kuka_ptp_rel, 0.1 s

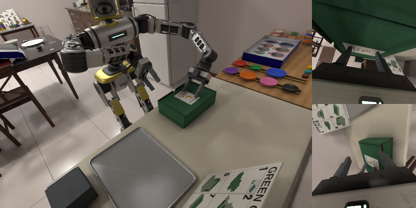R joints 98 21 -106 128 -143 94 22, 439 -36 175, 81 1 -59, -59 0 -81, 80. L joints 77 39 -88 72 -55 59 -72, 542 109 95, 3 -72 -70, 100 2 3, 68. Torso joints 365. Base. Camera 974 -435 604, -62 45 -64, 65 75 -10

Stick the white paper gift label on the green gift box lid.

; hold
